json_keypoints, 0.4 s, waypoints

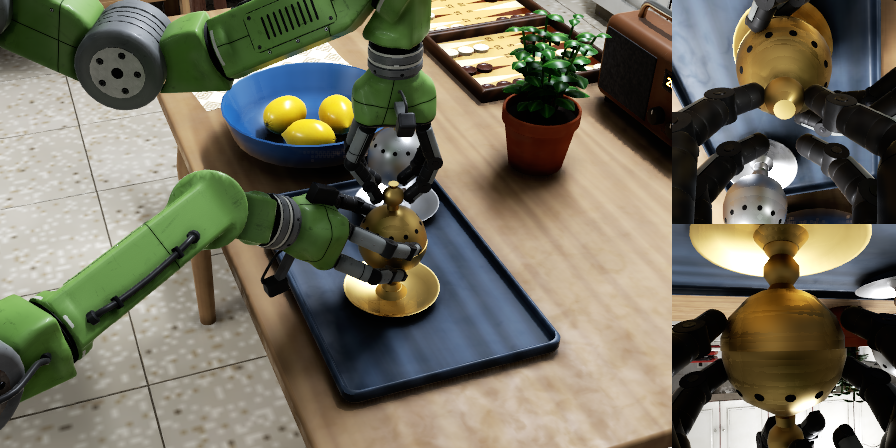R 494 59 91, 82 29 -50, -33 94 0, 70, tips 19 -43 146, 18 43 147, -18 44 147, -18 -44 147. L 509 81 158, 0 0 -100, -99 12 0, 23, tips 18 19 147, 18 -19 147, -18 -17 146, -18 17 146. Camera 267 -811 754, 16 80 -58, 98 -20 -1
{"right": {"points": [396.3, 24.7, 150.7, 509.3, 16.3, 90.7, 479.5, 101.5, 90.5], "thumb": [18.6, -43.0, 146.5], "index": [18.4, 43.3, 146.7], "middle": [-18.4, 44.1, 146.5], "ring": [-18.4, -44.0, 146.5]}, "left": {"points": [508.8, 81.2, 278.0, 487.4, 83.8, 158.1, 529.7, 78.7, 158.0], "thumb": [18.4, 19.2, 146.6], "index": [18.4, -19.3, 147.1], "middle": [-18.4, -17.3, 146.1], "ring": [-18.4, 16.6, 146.2]}}

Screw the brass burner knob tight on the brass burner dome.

{"right": {"points": [396.6, 24.9, 150.3, 509.5, 16.5, 90.2, 479.6, 101.7, 90.0], "thumb": [18.5, -43.0, 146.4], "index": [18.4, 43.4, 146.1], "middle": [-18.4, 14.1, 141.5], "ring": [-18.4, -15.0, 141.5]}, "left": {"points": [522.2, 72.0, 278.5, 516.4, 83.4, 158.5, 528.9, 61.5, 158.5], "thumb": [18.4, 0.2, 138.8], "index": [18.4, 8.3, 134.5], "middle": [-18.4, 6.8, 136.2], "ring": [-18.4, -6.4, 135.2]}}
